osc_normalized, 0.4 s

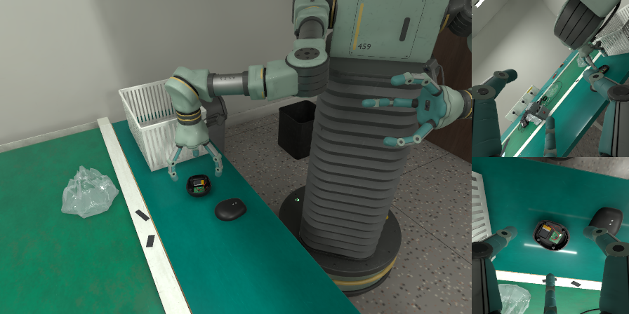R 478 -440 80, 0 0 -100, 91 41 0, 116, tips 0 -66 147, 57 33 147, -57 33 147. L 471 -5 310, 40 -92 3, -87 -39 -29, 116, tips 0 66 147, 57 -33 147, -57 -33 147. Camera 1107 -109 625, -76 -26 -59, -30 95 -3

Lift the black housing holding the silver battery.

[-0.002, 0.000, -0.019, 0.003, 0.004, 0.014, -0.63, 0.000, 0.000, 0.000, 0.000, 0.000, 0.000, 0.000, 0.000, 0.000, 0.000, 0.002, -0.005, -0.010, -0.002, -0.002, -0.64, 0.000, 0.000, 0.000, 0.000, 0.000, 0.000, 0.000, 0.000, 0.000]
